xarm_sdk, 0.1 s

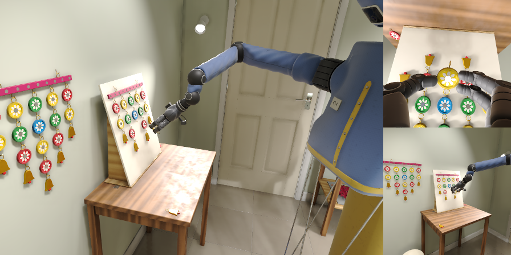R 845 -439 252, 69 -22 -69, 31 95 0, 39, tips 0 -31 159, 15 31 160, -15 31 160. Base. Camera 771 805 720, -9 -93 -35, -100 7 6
arm.set_servo_cartesian([845.3, -439.1, 251.7, 179.6, 46.5, 161.8])
arm.set_gripper_position(220)
arm.move_thumb(0.0, -30.9, 158.9)
arm.move_index(15.2, 31.4, 160.5)
arm.move_middle(-15.2, 30.5, 160.4)
base.move(0.0, 0.0, 0.0)

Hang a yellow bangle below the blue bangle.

arm.set_servo_cartesian([882.5, -453.9, 256.3, 179.2, 52.1, 162.0])
arm.set_gripper_position(136)
arm.move_thumb(0.0, -19.9, 153.9)
arm.move_index(15.2, 22.4, 157.5)
arm.move_middle(-15.2, 22.5, 157.4)
